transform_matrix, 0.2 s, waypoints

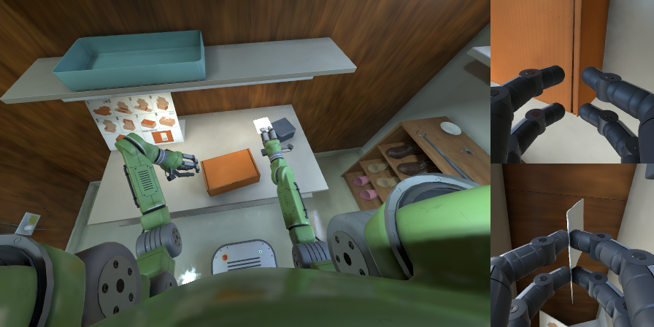R 623 -187 181, 100 7 -2, -1 -12 -99, 0, tips 18 -8 146, 18 4 146, -18 4 147, -18 -7 146. L 480 167 147, 9 -52 -85, -14 84 -53, 13, tips 18 15 147, 18 -14 147, -18 -14 146, -18 14 147. Base. Camera 99 -9 781, 51 -7 -86, -14 -99 0
right matrix: 0.068 -0.011 0.998 0.623 -0.991 -0.119 0.066 -0.187 0.118 -0.993 -0.019 0.181; gripper: 0.000; thumb: 0.018 -0.008 0.146; index: 0.018 0.004 0.146; middle: -0.018 0.004 0.147; ring: -0.018 -0.007 0.146
left matrix: -0.986 -0.139 0.091 0.480 -0.166 0.837 -0.522 0.167 -0.003 -0.530 -0.848 0.147; gripper: 0.013; thumb: 0.018 0.015 0.147; index: 0.018 -0.014 0.147; middle: -0.018 -0.014 0.146; ring: -0.018 0.014 0.147
base: 0.000 0.000 0.000

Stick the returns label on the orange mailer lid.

right matrix: 0.057 -0.116 0.992 0.576 -0.994 -0.095 0.046 -0.098 0.089 -0.989 -0.121 0.186; thumb: 0.018 -0.003 0.144; index: 0.018 -0.005 0.141; middle: -0.018 -0.006 0.142; ring: -0.018 0.003 0.142
left matrix: -0.987 -0.137 0.090 0.480 -0.163 0.838 -0.521 0.165 -0.004 -0.529 -0.849 0.145; index: 0.018 -0.015 0.147; middle: -0.018 -0.014 0.147; ring: -0.018 0.015 0.147
base: 0.000 0.000 0.001
